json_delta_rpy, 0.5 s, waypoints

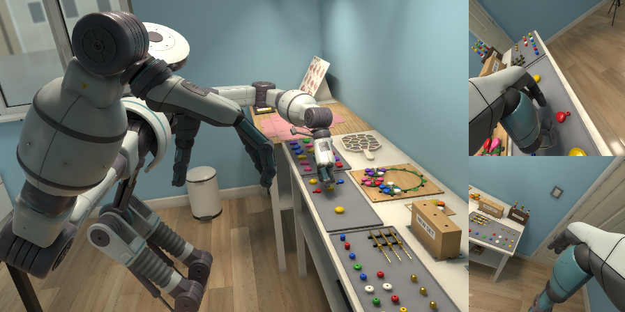R 475 -702 1299, 0 0 -100, 100 0 0, 119, tips 21 -14 152, 30 130 154, 6 130 155. L 667 40 887, 1 1 -100, -21 98 0, 14, tips 24 -34 133, 26 -82 135, 8 -54 92. Camera 611 -1231 1546, -19 91 -37, 98 15 -13

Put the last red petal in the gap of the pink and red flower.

{"right": {"position": {"x": 0.1, "y": -0.1, "z": 0.2}, "thumb": {"thumb_x": 0.0, "thumb_y": 0.1, "thumb_z": 0.0}, "index": {"index_x": 0.0, "index_y": -0.1, "index_z": 0.0}, "middle": {"middle_x": 0.0, "middle_y": -0.1, "middle_z": 0.0}}, "left": {"position": {"x": -15.3, "y": -0.2, "z": -11.2}, "rotation": {"roll": -0.1, "pitch": 0.5, "yaw": -1.6}, "thumb": {"thumb_x": 0.2, "thumb_y": -0.4, "thumb_z": 0.0}, "index": {"index_x": 0.0, "index_y": -0.4, "index_z": -0.7}, "middle": {"middle_x": 0.0, "middle_y": 0.0, "middle_z": 0.1}}}
